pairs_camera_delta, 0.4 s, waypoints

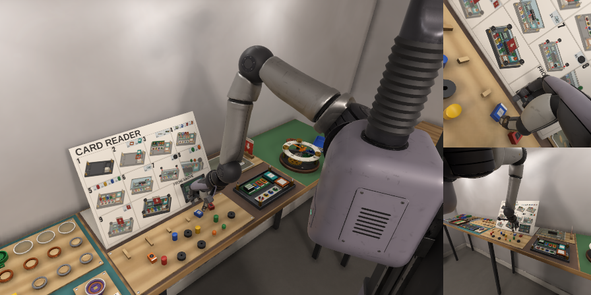R -74 184 994, -6 85 52, -79 -36 50, 18, tips 13 18 104, 13 61 106, 6 37 62, -8 34 55. Base. Camera 724, 6 -85 -52

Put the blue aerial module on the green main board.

position x=+0 y=+25 z=+17 rotation rx=+0.4 ry=+0.5 rz=+0.1 grip=+1 thumb thumb_x=+0 thumb_y=+0 thumb_z=+0 index index_x=+0 index_y=+0 index_z=+0 middle middle_x=+0 middle_y=+0 middle_z=+0 ring ring_x=+0 ring_y=+0 ring_z=+0 | base forward=+0 left=+0 turn_left=+0.0
